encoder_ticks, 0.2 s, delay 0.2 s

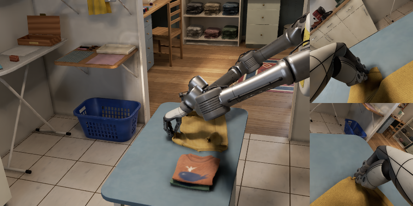R joints 44 31 -67 87 19 -96 119, 669 -199 820, 3 0 -100, 58 -82 2, 0, tips 17 43 134, 26 53 135, 7 52 136, -11 51 131. L joints 62 27 -92 88 24 -73 108, 675 33 828, 2 1 -100, -98 -22 -2, 0, tips 17 -43 135, 26 -54 136, 7 -52 135, -11 -51 131. Torso joints 807. Base. Camera 218 1484 1703, 32 -85 -42, -94 -32 -5
2551,2396,1282,3039,2260,952,3400,0,17,43,134,26,53,135,7,52,136,-11,51,131,2749,2350,1001,3049,2324,1218,3272,0,17,-43,135,26,-54,136,7,-52,135,-11,-51,131,807,0,0,2048

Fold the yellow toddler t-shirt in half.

2532,2418,1287,3095,2218,950,3434,0,22,82,114,19,32,125,6,40,129,-11,51,131,2765,2372,998,3130,2301,1156,3306,0,22,-82,115,19,-31,124,6,-43,129,-11,-51,132,806,0,0,2048
